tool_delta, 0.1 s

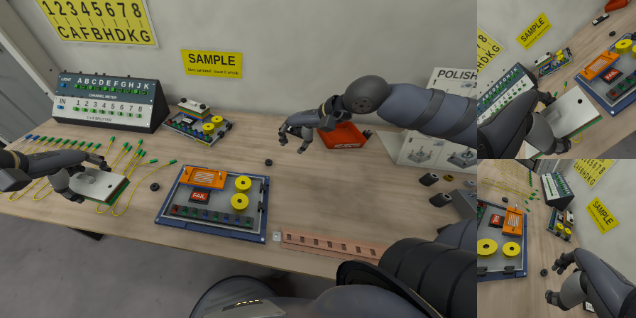R 167 358 380, 0 100 0, -71 0 71, 39, tips 15 20 125, 23 74 126, 7 74 125, -10 40 66, -22 39 59. L -370 358 237, 1 100 0, -25 1 -97, 65, tips 16 -6 125, 24 -86 126, 7 -86 125, -10 -42 56, -22 -42 51. Base. Head -15 48. Camera 1332, 0 74 67, 100 0 0

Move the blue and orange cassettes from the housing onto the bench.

R499500500500500500501t500500500i500500500m500500500r500500499l500500500 L497502499500499501485t501483499i500509500m500510499r500500500l500500500 B500500500
